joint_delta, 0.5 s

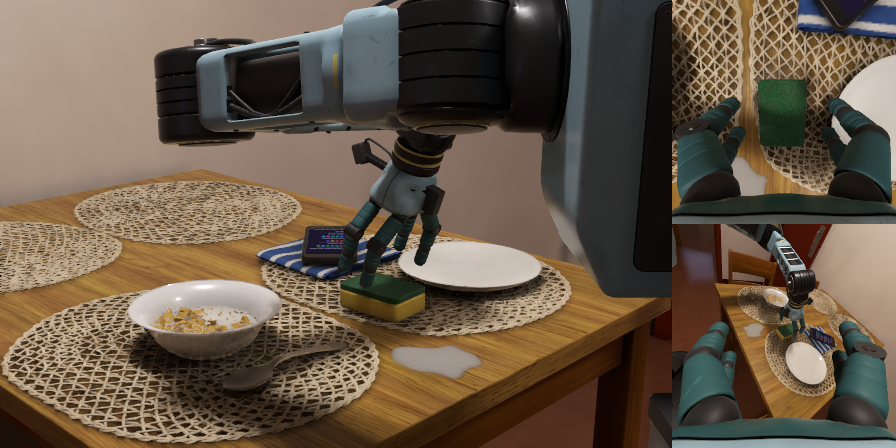R joints 37 42 -19 112 116 -78 23, 421 -73 309, -8 95 -31, 91 20 36, 112, tips 19 -66 131, 19 66 131, -19 66 131, -19 -66 131. L joints 72 57 -84 114 -121 90 16, 475 265 72, 22 24 -95, 75 -67 0, 92, tips 19 54 131, 19 -54 131, -19 -54 131, -19 53 131. Torso joints 633. Camera -648 321 441, 96 1 -28, 1 -100 0

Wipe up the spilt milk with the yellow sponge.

R501500500500500500501500 L488489464479475467516499t500500500i500500500m500500500r500500500
